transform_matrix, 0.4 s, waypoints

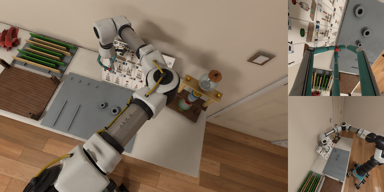R 406 -629 198, 0 2 -100, -25 97 2, 14, tips 0 -11 198, 12 8 199, -12 8 199. Base. Camera -25 -374 1001, 20 -33 -92, -69 -72 10
matrix: -0.968 -0.253 0.004 0.406 -0.252 0.967 0.017 -0.629 -0.008 0.016 -1.000 0.198; gripper: 0.014; thumb: 0.000 -0.011 0.198; index: 0.012 0.008 0.199; middle: -0.012 0.008 0.199
base: 0.000 0.000 0.000

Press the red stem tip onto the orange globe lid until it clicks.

matrix: -0.999 -0.042 0.009 0.278 -0.041 0.999 0.035 -0.701 -0.010 0.035 -0.999 0.287; gripper: 0.001; thumb: 0.000 0.003 0.193; index: -0.012 -0.004 0.189; middle: 0.012 -0.004 0.188
